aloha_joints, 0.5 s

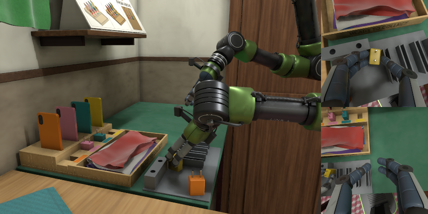R joints -13 -26 135 24 -65 104, 415 -138 157, 53 -14 -84, -26 -97 0, 14, tips 0 -16 145, 12 15 146, -12 15 147. L joints -3 -11 105 51 -90 49, 457 77 46, 47 -31 -83, -55 -83 0, 27, tips 0 23 145, 12 -22 147, -12 -21 146. Torso joints 678. Base. Camera 467 710 350, 6 -97 -25, -100 -6 -1
[-0.049, -0.186, 1.827, 0.884, -1.576, 0.848, 0.21, 0.000, 0.023, 0.145, 0.012, -0.022, 0.147, -0.012, -0.021, 0.146, -0.225, -0.458, 2.365, 0.427, -1.136, 1.817, 0.11, 0.000, -0.016, 0.145, 0.012, 0.015, 0.146, -0.012, 0.015, 0.147, 0.678, 0.000, 0.000, 0.000]

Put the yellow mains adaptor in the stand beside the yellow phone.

[-0.050, -0.187, 1.826, 0.884, -1.574, 0.847, 0.04, 0.000, 0.011, 0.143, 0.012, -0.012, 0.145, -0.012, -0.014, 0.144, -0.224, -0.458, 2.365, 0.427, -1.135, 1.816, 0.12, 0.000, -0.017, 0.146, 0.012, 0.015, 0.147, -0.012, 0.015, 0.146, 0.678, 0.000, 0.000, 0.000]
